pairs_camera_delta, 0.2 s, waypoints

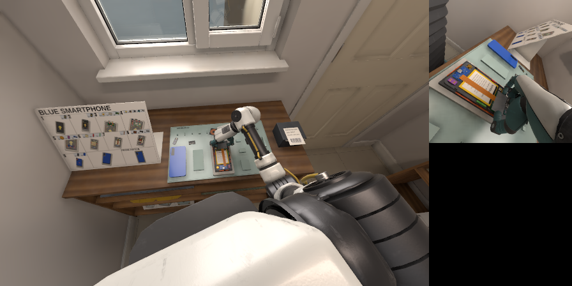R 38 16 784, -1 53 85, -99 10 -7, 26, tips 16 19 107, 16 75 108, 7 44 70, -10 40 62, -21 39 56. Base. Camera 708, 1 -53 -85

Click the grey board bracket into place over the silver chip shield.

position x=+0 y=+0 z=+0 grip=+5 thumb thumb_x=-1 thumb_y=-4 thumb_z=+2 index index_x=-1 index_y=+4 index_z=+1 middle middle_x=+0 middle_y=+0 middle_z=+0 ring ring_x=+0 ring_y=+0 ring_z=+1 little little_x=+0 little_y=+0 little_z=+0
